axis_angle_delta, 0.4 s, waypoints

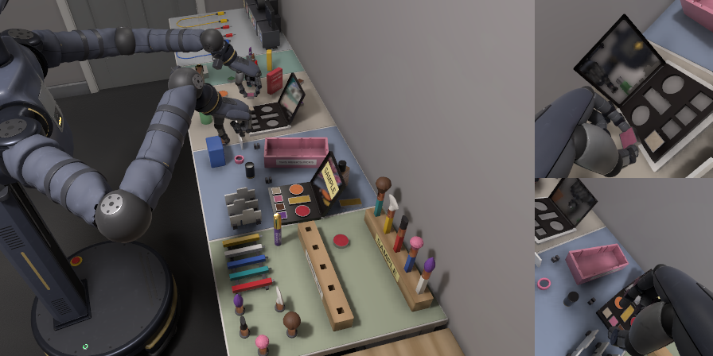R 530 -240 1039, 0 0 -100, 99 17 0, 16, tips 15 25 124, 15 69 126, 7 44 74, -10 40 66, -22 40 59. L 700 129 891, 2 -1 -100, -94 34 -2, 10, tips 15 -30 124, 16 -64 125, 7 -45 63, -10 -42 57, -22 -42 51. Base. Camera 309 -1076 1735, 24 67 -70, 93 -37 -4

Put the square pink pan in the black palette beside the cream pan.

right position: 0.0 0.0 0.0; gripper: 1.6; thumb: 0.0 0.0 0.0; index: 0.0 -0.1 0.0; middle: 0.0 0.0 0.0; ring: 0.0 0.0 0.0; little: 0.0 0.0 0.0
left position: -1.3 -4.4 -2.6; rotation: 0.01 0.03 1.00 11.8; gripper: 0.0; thumb: 0.1 -1.1 -0.3; index: 0.1 1.0 -0.3; middle: 0.0 0.0 0.0; ring: 0.0 -0.2 -0.1; little: 0.0 0.0 0.0
